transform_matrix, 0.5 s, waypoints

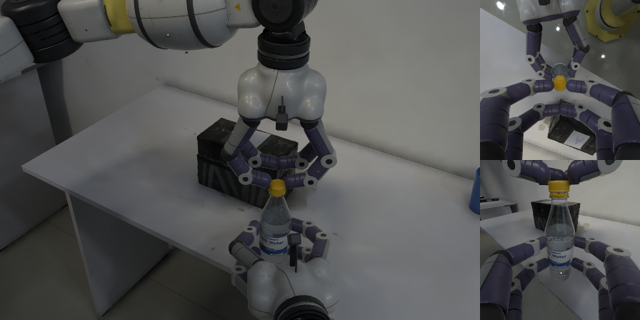R 748 9 78, 50 83 -26, 86 -51 0, 50, tips 29 -37 234, 29 39 234, -29 39 234, -29 -39 234. L 770 35 208, -1 -2 -100, -75 66 -1, 23, tips 30 24 208, 29 -25 209, -29 -10 209, -29 10 209. Camera 271 -517 766, 49 66 -57, 80 -60 0
right matrix: 0.134 0.858 0.496 0.748 0.222 -0.514 0.829 0.009 0.966 -0.001 -0.259 0.078; gripper: 0.050; thumb: 0.029 -0.037 0.234; index: 0.029 0.039 0.234; middle: -0.029 0.039 0.234; ring: -0.029 -0.039 0.234
left matrix: -0.659 -0.752 -0.009 0.770 -0.752 0.659 -0.020 0.035 0.021 -0.007 -1.000 0.208; gripper: 0.023; thumb: 0.030 0.024 0.208; index: 0.029 -0.025 0.209; middle: -0.029 -0.010 0.209; ring: -0.029 0.010 0.209

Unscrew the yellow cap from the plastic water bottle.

right matrix: 0.135 0.858 0.496 0.749 0.222 -0.514 0.829 0.009 0.966 -0.002 -0.260 0.078; gripper: 0.036; thumb: 0.030 -0.019 0.229; index: 0.029 0.012 0.226; middle: -0.029 0.010 0.224; ring: -0.029 -0.011 0.225
left matrix: -0.639 -0.769 0.000 0.771 -0.769 0.639 0.000 0.036 0.001 0.000 -1.000 0.185; gripper: 0.008; thumb: 0.030 0.010 0.203; index: 0.029 -0.002 0.200; middle: -0.029 0.007 0.199; ring: -0.029 -0.007 0.199
